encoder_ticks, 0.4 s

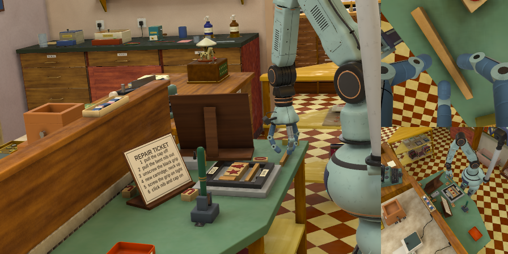R joints 34 23 139 18 17 8, 240 -163 38, -4 6 -100, 51 -86 -8, 36, tips 0 -26 147, 23 13 147, -23 12 147. Torso joints 299. Base. Camera -141 1678 650, 35 -90 -26, -94 -34 -8
2432,2312,3635,2255,2241,2136,36,0,-26,147,23,13,147,-23,12,147,299,0,0,2048

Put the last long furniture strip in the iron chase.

2431,2350,3631,2299,2208,2094,36,0,-26,147,22,13,147,-23,13,147,299,0,0,2048
